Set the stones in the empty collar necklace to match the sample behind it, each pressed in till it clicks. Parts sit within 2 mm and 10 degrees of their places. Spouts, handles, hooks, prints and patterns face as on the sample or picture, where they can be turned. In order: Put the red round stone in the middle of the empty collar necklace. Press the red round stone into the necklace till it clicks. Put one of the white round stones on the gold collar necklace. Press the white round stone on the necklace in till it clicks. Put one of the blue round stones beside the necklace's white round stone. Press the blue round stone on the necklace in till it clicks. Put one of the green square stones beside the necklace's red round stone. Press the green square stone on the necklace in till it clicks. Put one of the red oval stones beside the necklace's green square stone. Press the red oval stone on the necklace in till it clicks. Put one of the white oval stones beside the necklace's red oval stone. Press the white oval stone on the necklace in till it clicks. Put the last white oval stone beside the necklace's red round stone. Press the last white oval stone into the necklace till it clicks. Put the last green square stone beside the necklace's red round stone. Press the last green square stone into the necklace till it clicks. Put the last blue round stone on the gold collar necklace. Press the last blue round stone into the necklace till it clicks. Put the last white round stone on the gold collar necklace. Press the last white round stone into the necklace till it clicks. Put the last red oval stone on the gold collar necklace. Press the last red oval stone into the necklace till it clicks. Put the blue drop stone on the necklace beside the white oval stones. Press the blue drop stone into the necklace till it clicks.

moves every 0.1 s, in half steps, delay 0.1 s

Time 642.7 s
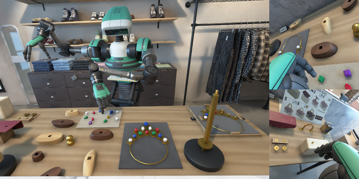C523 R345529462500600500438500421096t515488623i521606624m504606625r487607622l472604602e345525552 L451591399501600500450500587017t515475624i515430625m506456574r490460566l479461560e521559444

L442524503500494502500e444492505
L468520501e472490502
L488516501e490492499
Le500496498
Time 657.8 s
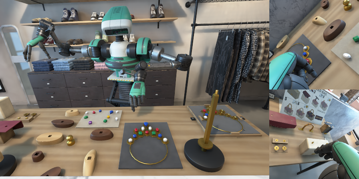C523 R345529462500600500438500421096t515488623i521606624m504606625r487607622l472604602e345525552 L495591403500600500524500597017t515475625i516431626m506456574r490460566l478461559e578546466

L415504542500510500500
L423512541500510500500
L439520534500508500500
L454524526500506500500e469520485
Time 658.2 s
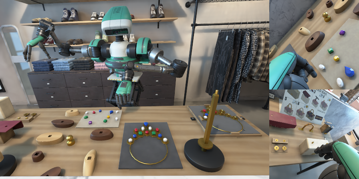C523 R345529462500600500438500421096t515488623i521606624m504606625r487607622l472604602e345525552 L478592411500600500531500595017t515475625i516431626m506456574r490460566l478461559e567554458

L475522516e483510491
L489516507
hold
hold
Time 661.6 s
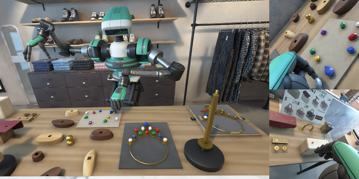C523 R345529462500600500438500421096t515488623i521606624m504606625r487607622l472604602e345525552 L472600415500600500540500592007t515468625i516436626m506456566r490459559l479460553e565557458

L532456481500496500500
L552474471500494500500
L569490464500492500500
L581498461500490500500
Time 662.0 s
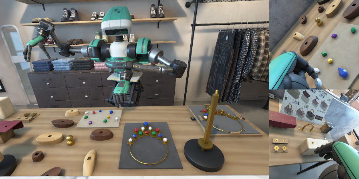C523 R345529462500600500438500421096t515488623i521606624m504606625r487607622l472604602e345525552 L478591411500600500538500593007t515468625i516436626m506456565r490458558l478459552e569553459

L587500460500488500500e551458538
L591500464500488500500
L594500468500490500500
L594500472500490500500
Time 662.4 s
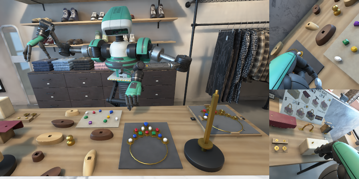C523 R345528462500600500438500421096t515488623i521606624m504606625r487607622l472604602e345525552 L495590403500600500531500595007t515468625i516436626m506456565r490458558l478459552e579545466

L594498474500490500500
L595498480500490500500
L597500483500490500500
L599500487500488500500
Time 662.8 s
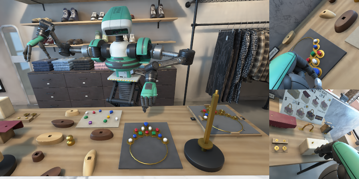C523 R345529462500600500438500421096t515488623i521606624m504606625r487607622l472604602e345525552 L514590398500600500524500597007t515468625i516436626m506456565r490458558l478459552e587536475

L600500491500488500500
L600500493500490500500
L600500497500490500500
L603500503500490500500
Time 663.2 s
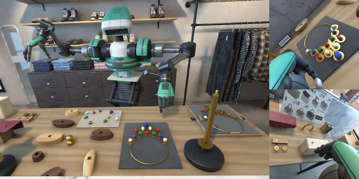C523 R345529462500600500438500421096t515488623i521606624m504606625r487607622l472604602e345525552 L534590396500600500517500599007t515468625i516436626m506456565r490458558l478459552e592526485

L605500507500488500500
L607500511500488500500e506462546
L608500513500490500500
L608498517500490500500t502491498i500509498r500499499
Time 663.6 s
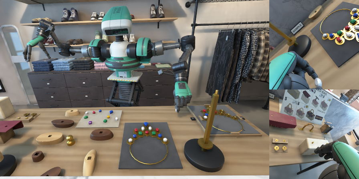C523 R345529462500600500438500421096t515488623i521606624m504606625r487607622l472604602e345525552 L556590397500600500509500600007t515468625i516436626m506456565r490458558l478459552e593516495

L608500523500490500500
L611500526500490500500
L611500528500490500500
L607502531500490500500
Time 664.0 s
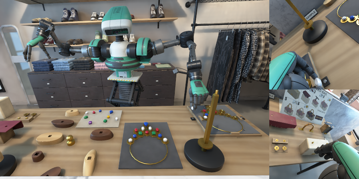C523 R345529462500600500438500421096t515488623i521606624m504606625r487607622l472604602e345525552 L578590402500600500503500600007t516468625i515436626m506456565r490457557l478459552e593510503

L599508531500490500500
L583516527500492498500
L560520521500494498500
L535518513
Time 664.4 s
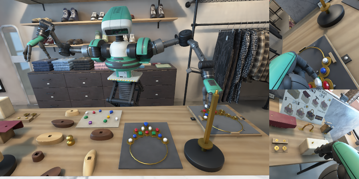C523 R346529462500600500438500421096t515488623i521606624m504606625r487607622l472604602e345525552 L598592408500600500496500600007t516468625i515436626m506456565r490457557l478459552e593508508

L516512505
hold
hold
hold
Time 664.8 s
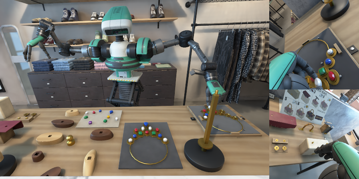C523 R345529462500600500438500421096t515488623i521606624m504606625r487607622l472604602e345525552 L603595409500600500495500600007t516468625i515436626m506456565r490457557l478459552e594510509

hold
L500504504
L501508506
L503512506
L502514504500502502500
